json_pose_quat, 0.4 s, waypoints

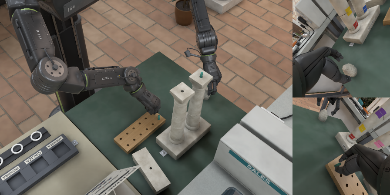R 507 -42 46, 0 0 -100, 94 33 0, 8, tips 13 25 105, 13 54 106, 5 37 62, -8 33 56, -18 33 50. L 613 192 66, 0 0 -100, -86 51 0, 56, tips 13 -5 105, 20 -73 106, 6 -74 105, -8 -34 55, -18 -33 50. Base. Camera 998 -637 1067, -42 48 -77, 76 66 0
{"right": {"position": [0.507, -0.042, 0.046], "rotation": [0.001, -0.579, -0.815, 0.001], "gripper": 0.008, "thumb": [0.013, 0.025, 0.105], "index": [0.013, 0.054, 0.106], "middle": [0.005, 0.037, 0.062], "ring": [-0.008, 0.033, 0.056], "little": [-0.018, 0.033, 0.050]}, "left": {"position": [0.613, 0.192, 0.066], "rotation": [0.000, -0.495, 0.869, -0.001], "gripper": 0.056, "thumb": [0.013, -0.005, 0.105], "index": [0.020, -0.073, 0.106], "middle": [0.006, -0.074, 0.105], "ring": [-0.008, -0.034, 0.055], "little": [-0.018, -0.033, 0.050]}, "base": [0.000, 0.000, 0.000]}

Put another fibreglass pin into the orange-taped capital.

{"right": {"position": [0.506, -0.042, 0.046], "rotation": [-0.003, -0.580, -0.815, -0.001], "gripper": 0.000, "thumb": [0.013, 0.035, 0.105], "index": [0.014, 0.044, 0.106]}, "left": {"position": [0.613, 0.193, 0.066], "middle": [0.006, -0.073, 0.105], "little": [-0.017, -0.033, 0.050]}}
